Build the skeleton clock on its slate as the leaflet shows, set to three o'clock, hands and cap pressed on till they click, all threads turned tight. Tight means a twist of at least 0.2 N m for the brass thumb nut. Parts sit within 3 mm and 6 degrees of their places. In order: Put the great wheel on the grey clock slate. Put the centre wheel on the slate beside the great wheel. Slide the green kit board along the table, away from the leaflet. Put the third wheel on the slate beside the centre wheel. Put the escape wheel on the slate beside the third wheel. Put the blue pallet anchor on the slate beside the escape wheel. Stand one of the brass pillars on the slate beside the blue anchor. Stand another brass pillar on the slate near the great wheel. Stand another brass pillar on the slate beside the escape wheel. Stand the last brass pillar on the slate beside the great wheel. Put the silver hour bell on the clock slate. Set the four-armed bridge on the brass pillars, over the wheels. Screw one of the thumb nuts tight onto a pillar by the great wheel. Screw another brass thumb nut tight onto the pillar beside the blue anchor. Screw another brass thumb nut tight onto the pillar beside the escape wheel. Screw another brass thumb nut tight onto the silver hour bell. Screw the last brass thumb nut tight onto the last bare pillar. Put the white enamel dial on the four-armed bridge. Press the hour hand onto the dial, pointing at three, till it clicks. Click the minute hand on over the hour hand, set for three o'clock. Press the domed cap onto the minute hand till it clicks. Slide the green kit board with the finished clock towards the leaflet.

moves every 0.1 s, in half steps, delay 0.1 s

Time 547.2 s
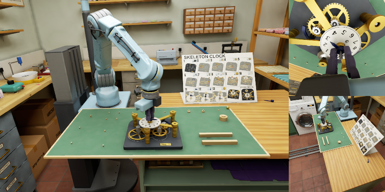C523 R502599425499600500435499424014e453504472

R500494500
hold
hold
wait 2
R500502500
R500504500
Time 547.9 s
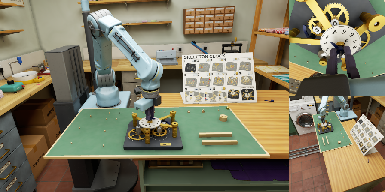C523 R502598425499600501435500424014e452504472

R500504500
hold
hold
R502500499500500500510
R503498501500500500506
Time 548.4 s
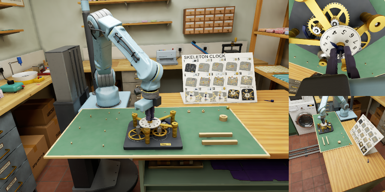C523 R502599425499600501435500424014e452504472

R501486502
R501478502
R498486501499500498500
R498498501499500498488
R495502498
